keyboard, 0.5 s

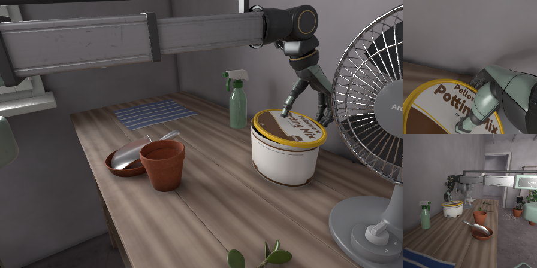R 250 254 646, -29 96 -4, 95 29 11, 86, tips 15 -4 124, 21 97 125, 4 97 125, -12 97 122. Camera 390, -2 41 91, 100 6 0

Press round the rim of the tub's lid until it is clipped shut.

> a8 x1
